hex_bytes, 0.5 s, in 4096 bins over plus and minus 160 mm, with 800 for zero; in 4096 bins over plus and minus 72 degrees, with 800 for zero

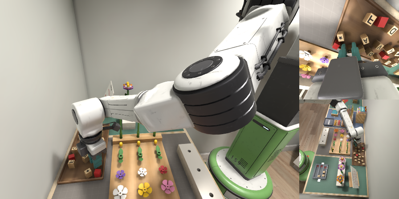R -164 473 333, 0 100 0, -73 0 69, 19. Base. Camera 508, 4 49 87, 100 -8 0

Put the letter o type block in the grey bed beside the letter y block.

80380362B80A7F7801DC4800800800
